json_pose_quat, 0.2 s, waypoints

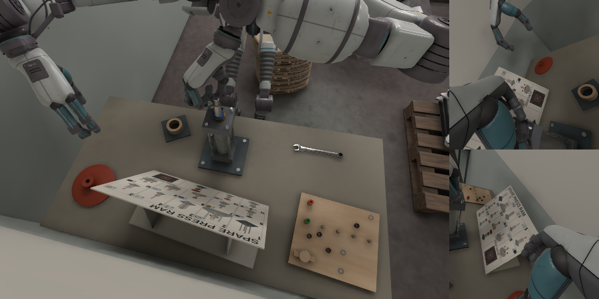R 718 -353 304, 0 0 -100, 80 60 0, 87, tips 21 4 153, 34 111 155, 10 111 155. L 616 -48 254, 20 14 -97, -66 75 -3, 0, tips 24 -43 133, 27 -71 136, 9 -55 85. Base. Camera 999 88 789, -42 -13 -90, -16 98 -6
{"right": {"position": [0.718, -0.353, 0.304], "rotation": [0.002, 0.445, 0.896, -0.001], "gripper": 0.087, "thumb": [0.021, 0.004, 0.153], "index": [0.034, 0.111, 0.155], "middle": [0.010, 0.111, 0.155]}, "left": {"position": [0.616, -0.048, 0.254], "rotation": [0.117, -0.353, 0.928, 0.029], "gripper": 0.000, "thumb": [0.024, -0.043, 0.133], "index": [0.027, -0.071, 0.136], "middle": [0.009, -0.055, 0.085]}, "base": [0.000, 0.000, 0.000]}

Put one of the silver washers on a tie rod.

{"right": {"thumb": [0.022, 0.004, 0.153], "index": [0.034, 0.112, 0.155], "middle": [0.010, 0.112, 0.155]}, "left": {"position": [0.617, -0.047, 0.252], "rotation": [0.096, -0.354, 0.930, 0.020], "thumb": [0.024, -0.046, 0.132], "index": [0.027, -0.068, 0.135]}}
